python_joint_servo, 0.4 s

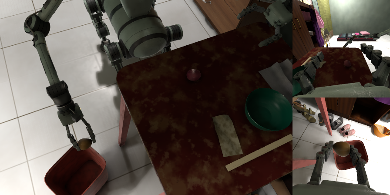R joints 15 53 -11 86 -123 52 -4, 657 -469 507, 67 8 -74, 11 -99 -1, 54. L joints 44 39 -9 79 -57 86 -49, 614 205 840, 13 -99 -7, -98 -14 16, 116. Torso joints 121. Camera 1017 -394 1489, -41 21 -89, 40 92 4
right.servo_j([0.265, 0.921, -0.191, 1.498, -2.154, 0.904, -0.063])
right.gripper.move(0.054)
left.servo_j([0.773, 0.684, -0.151, 1.386, -0.999, 1.500, -0.863])
left.gripper.move(0.116)
torso.move(0.121)

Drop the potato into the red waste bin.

right.servo_j([0.334, 0.796, -0.243, 1.205, -2.256, 0.749, -0.076])
right.gripper.move(0.045)
left.servo_j([0.773, 0.684, -0.151, 1.385, -0.998, 1.500, -0.863])
